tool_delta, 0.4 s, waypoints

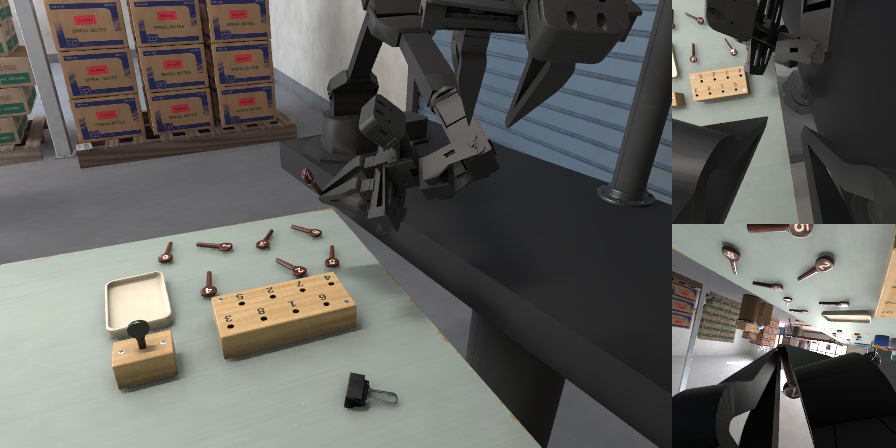R -16 264 604, -88 36 31, -15 41 -90, 6. L 135 110 424, -5 95 30, 100 7 -4, 33. Camera 381, -1 45 89, 100 1 0

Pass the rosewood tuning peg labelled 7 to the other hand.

R488514479500475483494 L533425517501500501500
